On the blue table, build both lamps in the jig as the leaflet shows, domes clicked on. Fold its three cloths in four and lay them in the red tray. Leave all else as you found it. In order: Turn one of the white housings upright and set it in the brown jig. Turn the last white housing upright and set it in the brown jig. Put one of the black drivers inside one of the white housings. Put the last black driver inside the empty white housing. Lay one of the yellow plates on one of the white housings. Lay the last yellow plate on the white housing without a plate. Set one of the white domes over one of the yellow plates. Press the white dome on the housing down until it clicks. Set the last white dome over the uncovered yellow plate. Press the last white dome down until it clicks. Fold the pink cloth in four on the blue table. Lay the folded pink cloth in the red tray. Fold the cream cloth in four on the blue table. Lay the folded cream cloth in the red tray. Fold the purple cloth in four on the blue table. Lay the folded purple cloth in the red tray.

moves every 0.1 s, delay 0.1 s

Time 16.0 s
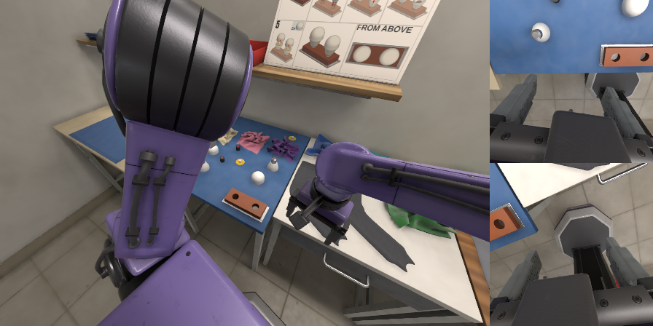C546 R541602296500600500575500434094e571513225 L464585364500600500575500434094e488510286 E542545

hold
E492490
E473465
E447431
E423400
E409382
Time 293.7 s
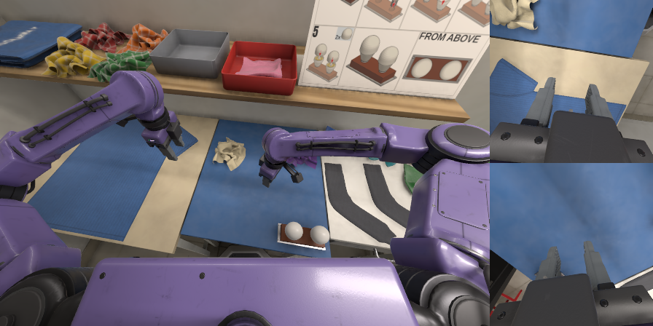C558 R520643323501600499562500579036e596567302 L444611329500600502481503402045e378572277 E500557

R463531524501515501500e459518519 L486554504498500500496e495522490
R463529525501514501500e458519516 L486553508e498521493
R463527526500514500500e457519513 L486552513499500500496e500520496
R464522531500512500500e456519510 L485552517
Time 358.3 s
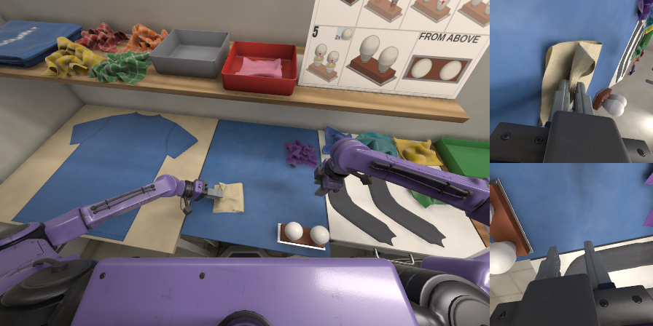C558 R569641313500600500519500598036e632571259 L475667316582557506557418504011e376601258 E500557

hold
L498501498
L497500495500501500519
L499497495
R500500500 L501493496500500500523
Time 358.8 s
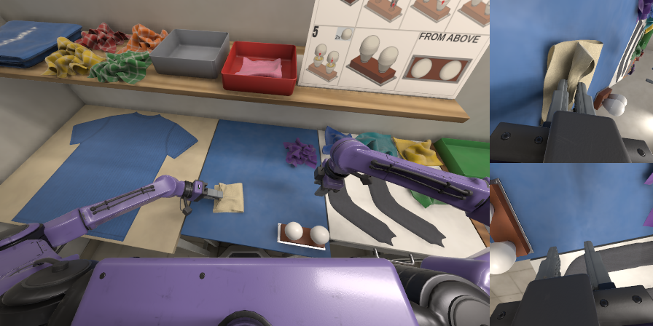C558 R569641313500600500519500598036e632571259 L475667315582557506557418504027e376601258 E500557

L501490498
L496493499499500503511
L493491500499500506500
L489492499499500510500
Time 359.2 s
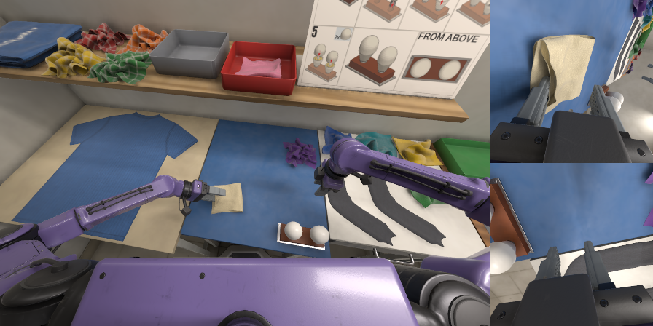C558 R569642313500600500519500598036e632571259 L474664314581558506558419504060e374598258 E500557

L486492499499500513500
L484494498499501515500
L482496499499500517500
L481498499499500518500
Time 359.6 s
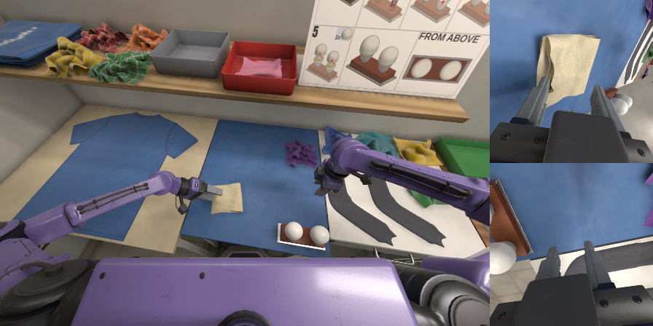C558 R569641313500600500519500598036e632571260 L470661314571570505570429504060e372592258 E500557

L487499500499500513500
L493499500
L499500500500500502500
L500500500
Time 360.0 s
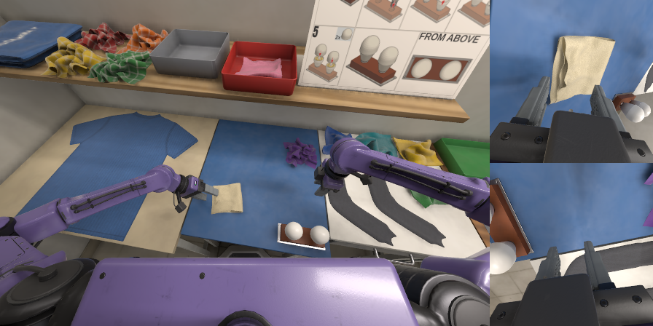C558 R569641313500600500519500598036e632571259 L465661314561579504579439505060e372590259 E500557

hold
hold
L503499500500500502476
L506499500499500505500
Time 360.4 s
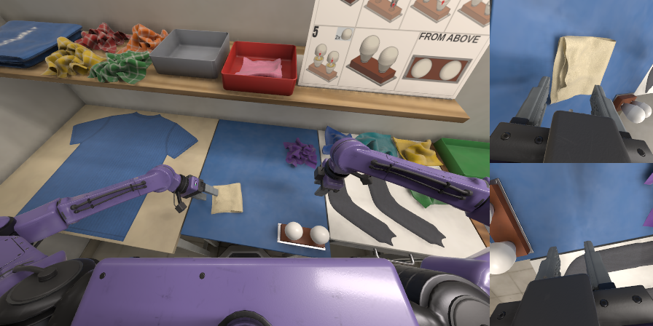C558 R569641313500600500519500598036e632571259 L465661314560580505579440505060e372590259 E500557

L511498501499500508500e508510513
L515498501499500512500
L519497501499500515500
L522496502499499517500
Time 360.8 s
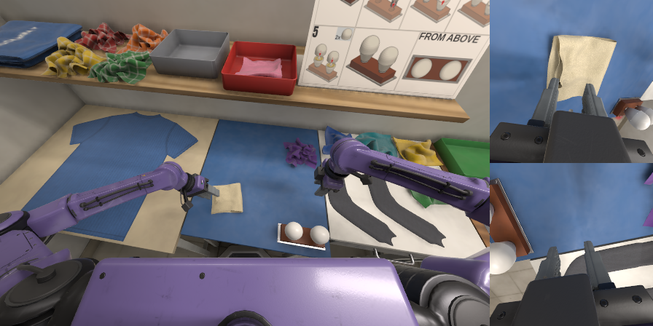C558 R569641313500600500519500598036e632571259 L470660314549587503587451506036e376594265 E500557

L523496503499499518500
L525497503499499519500
L526500502499500519500e539512544
L529502502499500519500e545510545
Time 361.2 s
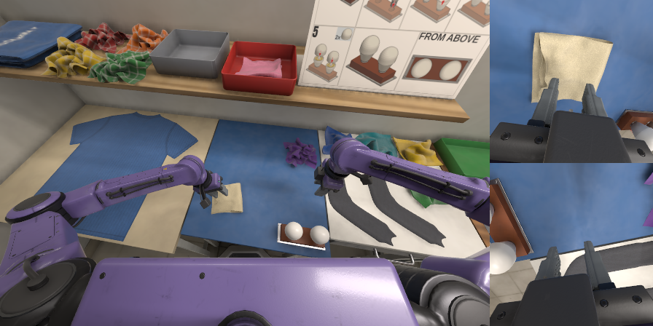C558 R569641313500600500519500598036e632571259 L479659315529596502595471507036e387598280 E500557

L530503502499500519500e550508543
L530504502499500519500e553503542
L527507502499500517500e551502534
L523511502499500514500
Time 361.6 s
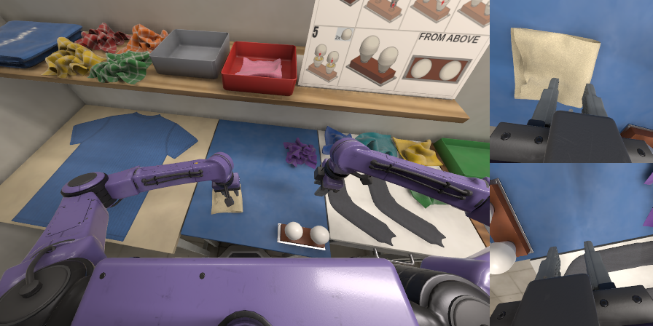C558 R569641313500600500519500598036e632571259 L489661316506600501600494507036e404600294 E500557

L517513501499500510500
L511514501500500507500
L506510500
hold
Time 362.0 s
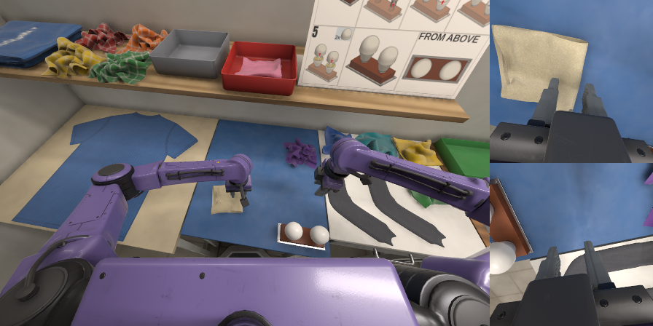C558 R569642313500600500519500598036e632571259 L494666316496600500600504507036e414601299 E500557

hold
hold
L500506499
L501511499499499500500
L501515499
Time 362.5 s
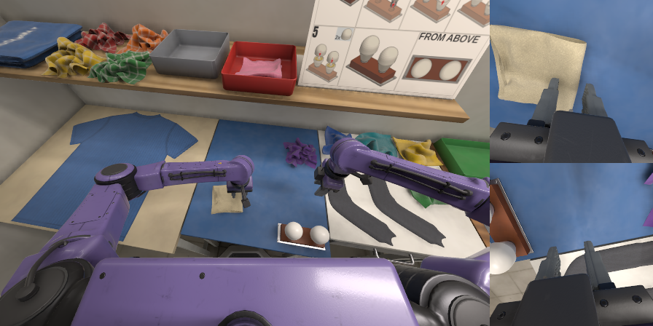C558 R569642313500600500519500598036e632571259 L494667316496600500600504507036e415602299 E500557

L500513499e502509496
L499511500
L500508500
L500506500
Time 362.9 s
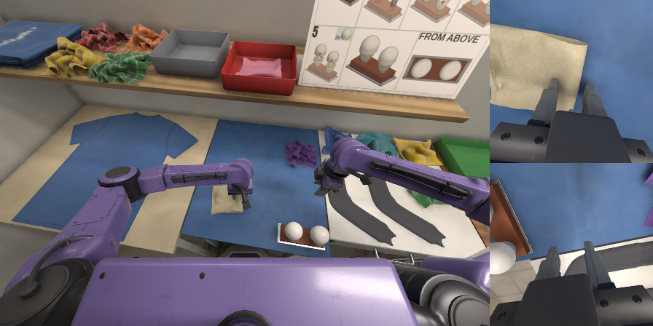C558 R569642313500600500519500598036e632571259 L494671316496600499600504508036e416604298 E500557

L500505500500500500496
L498503500
L497502500500500500496
L496502499500500500496
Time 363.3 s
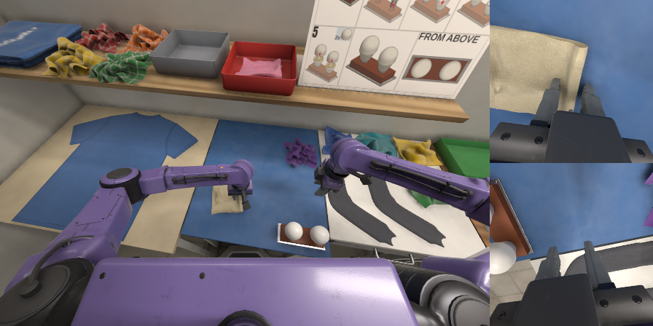C558 R569642313500600500519500598036e632571260 L494673316496600499600504508031e416605298 E500557

L496502499500500500496
L495502499500500500496
L495502500500500500496
L496502500500500500496
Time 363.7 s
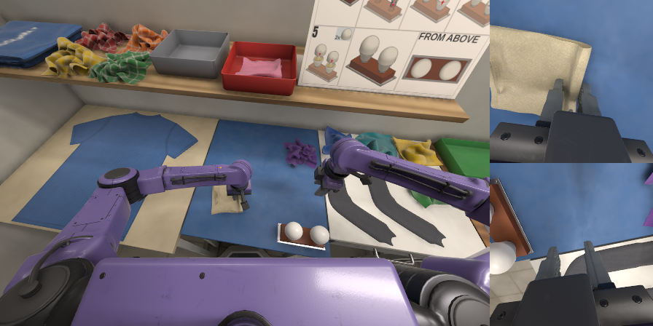C558 R569642313500600500519500598036e632571260 L493672316496600500600505508022e414604298 E500557

L498502500500500500496
hold
hold
L497502499500500500496
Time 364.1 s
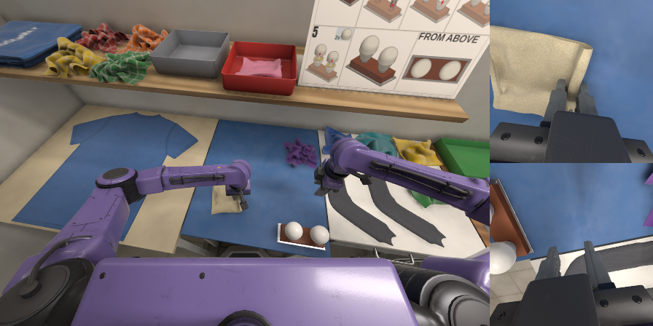C558 R569642313500600500519500598036e632571260 L492672316496600500600504508018e414604298 E500557

L494502499
L493502499500500500496
L494502500
L496502500500500500497
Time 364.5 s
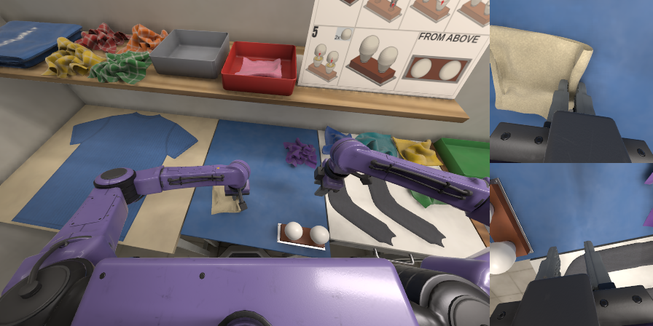C558 R569642313500600500519500598036e631571260 L491672316496600500600504508012e413604297 E500557

hold
L498503500500500500497
hold
hold
L500501500500500500504
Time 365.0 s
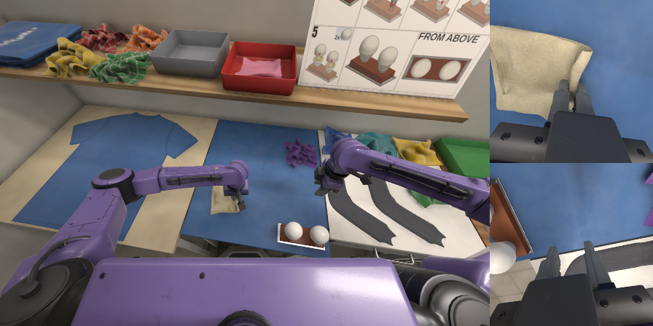C558 R569642313500600500519500598036e631571260 L490672316496600500600504508012e412604297 E500557

L501500500
L501499500
L501498500500500500495e501502499
L500498500
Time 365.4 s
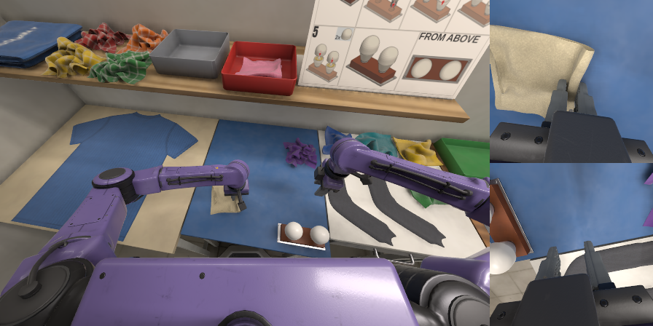C558 R569642313500600500519500598036e632571259 L491672316496600500600504508012e412604297 E500557

L499499500500500500496
L498499500
L498500500
hold
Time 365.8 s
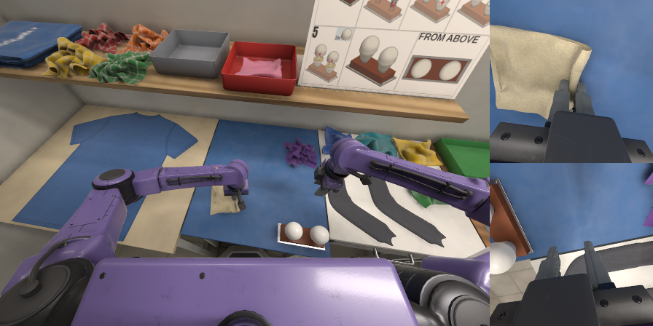C558 R569642313500600500519500598036e632571259 L491672315496600500600504508011e412604297 E500557

L499500500
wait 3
L499496500500500499500
L498491500500501498500
L496485500500501497500
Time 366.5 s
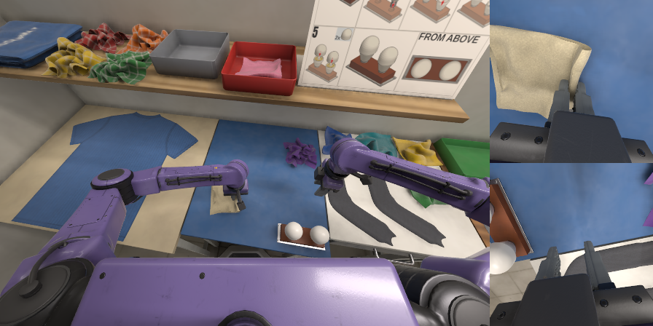C558 R569642313500600500519500598036e632571259 L490671315497600500600503508011e411603296 E500557

L494480499500502497500
L491476499500504497500e485491497
L488472499500506499500e484489497
L487471499499507500500
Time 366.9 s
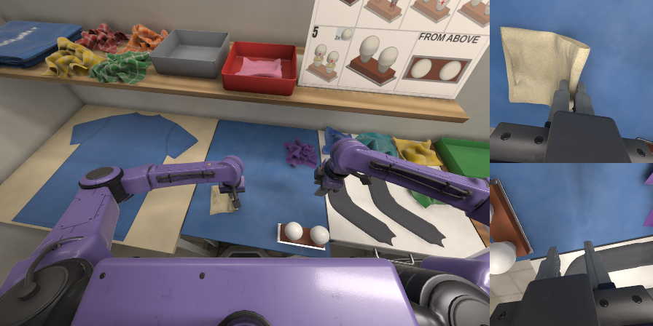C558 R569642313500600500519500598036e632571259 L488664315500600500600500505011e407601296 E500557

L487470499499507500500
L487472499500507500500
L489473499500508500500e488485499
L491476500500510500500e491489499
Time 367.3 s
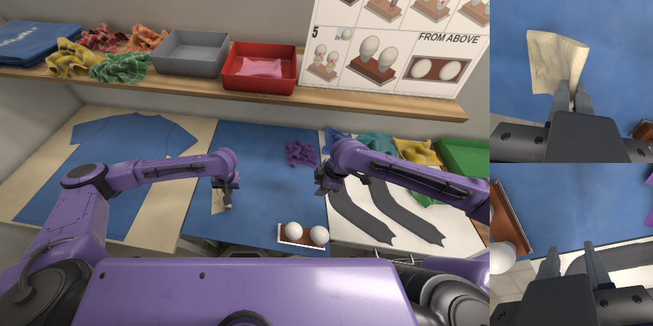C558 R569642313500600500519500598036e632571259 L483653315501600500600499495011e401594295 E500557

L492479500500511500500e493490499
L493481500500511501500e493491499
L494481500500511500500e495491499
L494481500500511500500e495492499
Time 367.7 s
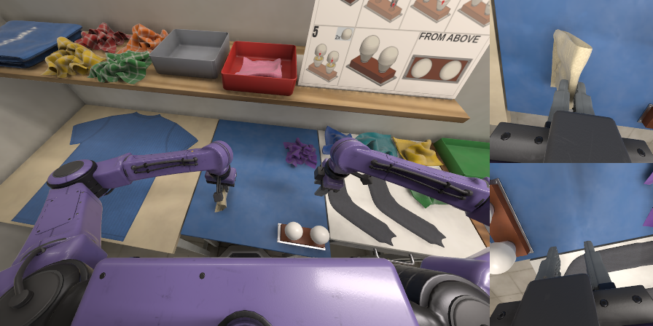C558 R569642313500600500519500598036e632571259 L480645315500600500598500482011e398591295 E500557

L494481500500511500500
L494483500500510500500
L495484500499509500500
L496488500499507500500
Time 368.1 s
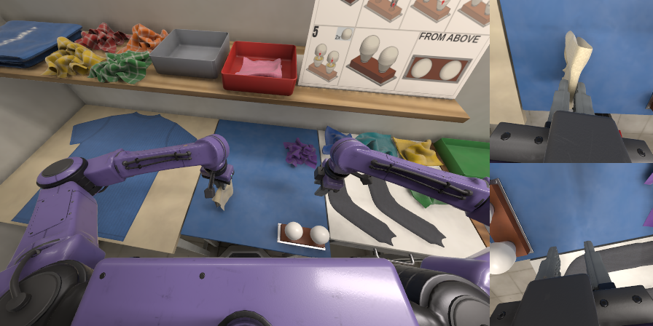C558 R569641313500600500519500598036e632571259 L478639315501600500596499471011e397588294 E500557

L497491500500505501500
L498495500500503501500
hold
L500500500
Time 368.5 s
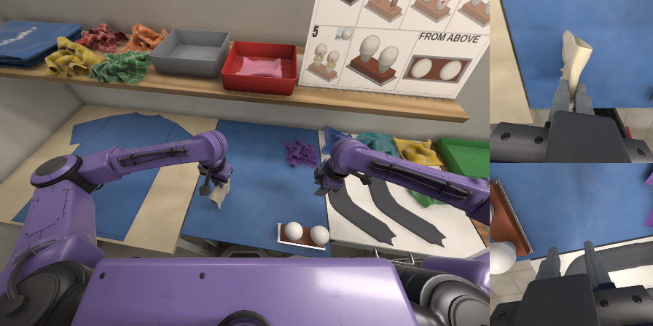C558 R569641313500600500519500598036e632571259 L477636315500600500594500465011e396586295 E500557

hold
hold
hold
hold
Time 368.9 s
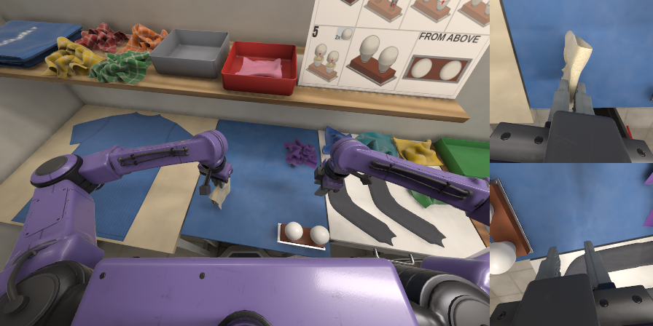C558 R569641313500600500519500598036e632571259 L477637315500600500594500465011e396586295 E500557

hold
L500494500501502500500
L499487501501505500500
L497476502501509501500e499489502
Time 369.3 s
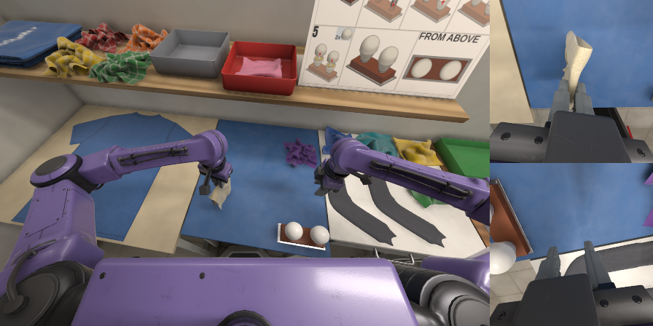C558 R569641313500600500519500598036e632571259 L477635315500600500593500463011e396585295 E500557

L495468503501512502497e500484503
L494459503502514503500e501479504
L494453503503516503500e498474503
L494450503503517503500e500471503
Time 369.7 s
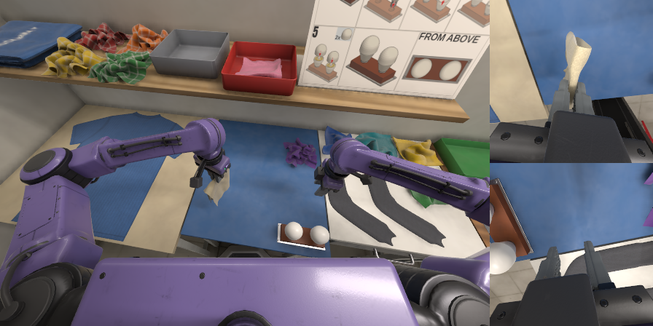C558 R569642313500600500519500598036e632571259 L476622316497600503586504448011e396578296 E500557

L493449503502518503497e499470502
L493449504502518503500
L493450504502518503497
L494450504502518503500e502470499
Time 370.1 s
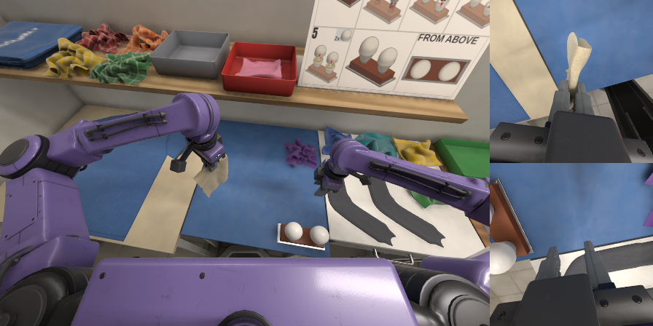C558 R569642313500600500519500598036e632571260 L473607317495600506574508433010e396571296 E500557

L494450504502518503500e502472498
L494451504503517504500e502472497
L495451505505517504497e503471496
L496453506506516504500e503471495
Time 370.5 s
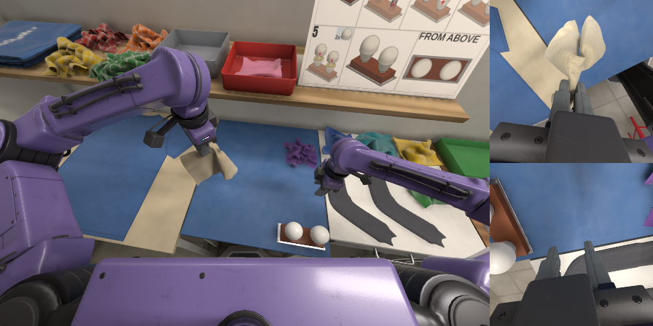C558 R569641313500600500519500598036e632571259 L471586319493599512555514418010e396557295 E500557

L498455507507516503500e503470493
L498456507509515503500e502470491
L499457508510515503500e502470489
L499458508511515503500e502473489
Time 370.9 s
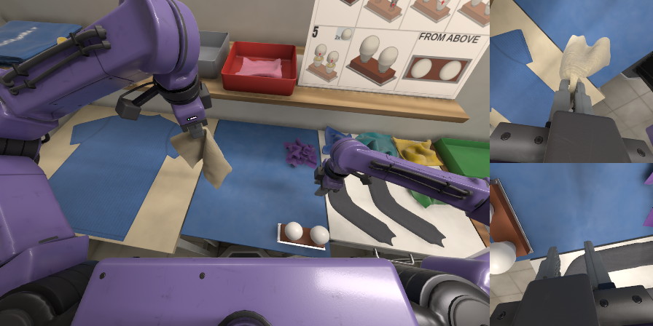C558 R569642313500600500519500598036e632571259 L470573321493597521540522411010e397549293 E500557

L500458508510515503500e503475489
L500458508510514503500e503477489
L501457508511514503500e503479489
L503458509511514503500
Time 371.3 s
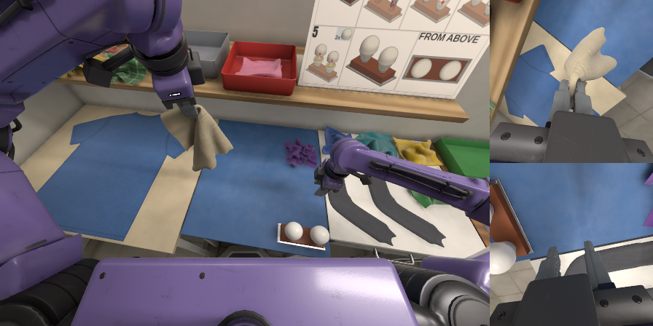C558 R569642313500600500519500598036e632571259 L470556324494593536520536409010e398538288 E500557

L505459511512514503500
L511460515512512502500e511487499
L518462519513511502500
L526464523515509501500
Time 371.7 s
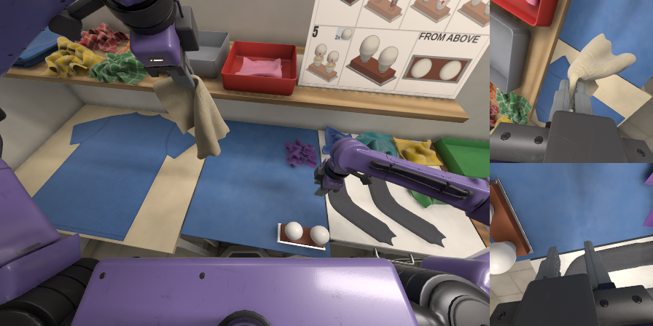C558 R569641313500600500519500598036e632571259 L474541329498587549505550413010e402533288 E500557

L531466526516508500500
L534467529516507499500
L535468530516507499500e532500517
L535471532515506499500e533502516
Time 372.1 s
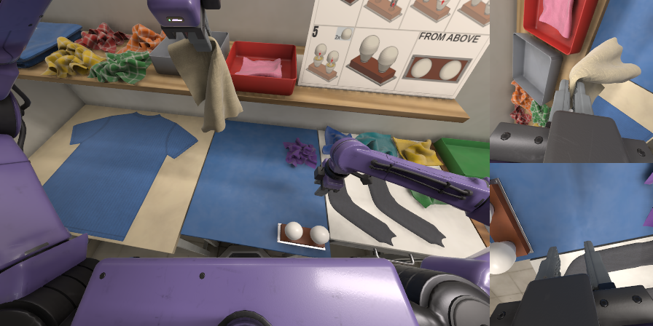C558 R569641313500600500519500598036e632571259 L485529339503576564497565424010e413532293 E500557

L534475534514506499500e533507517
L533483538512505499500e534513519
L531489541511504499500e534517519
L530495545509502499500e534518517
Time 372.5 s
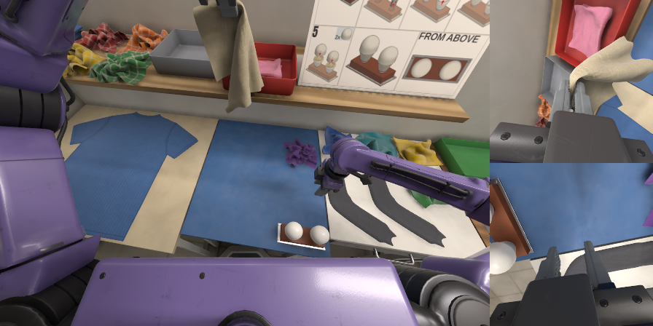C558 R569641313500600500519500598036e632571260 L496522351508566575493575434009e425535299 E500557

L528499546508502498497e533518515
L527501547508502498500e532516512
L525504547507502498500e529515509
L522507548507501499500e526512506
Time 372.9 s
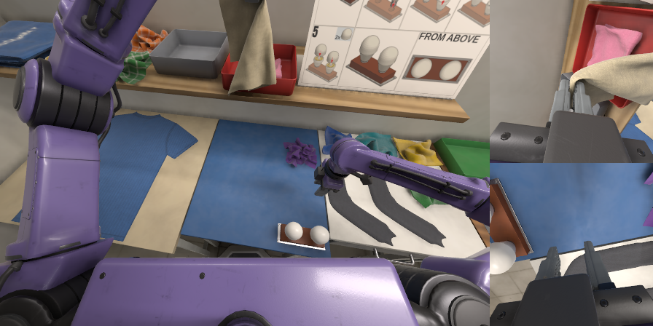C558 R569641313500600500519500598036e632571259 L506522367511559580492580441009e436540303 E500557

L519510547506501499500e524511505
L515514544505501499500e519510504
L511515539504500499500e516510503
L507513531503500499500
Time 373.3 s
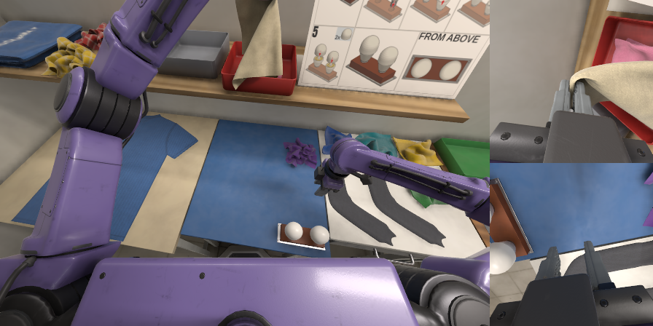C558 R569642313500600500519500598036e632571259 L512526383512555583492584446009e444543305 E500557

L504510523
L502506512
L500503505
L500501501
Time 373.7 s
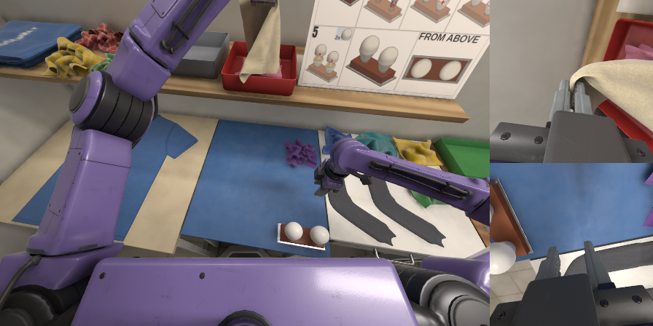C558 R569642313500600500519500598036e632571259 L513528389512554584492584447009e447544305 E500557

hold
hold
hold
hold
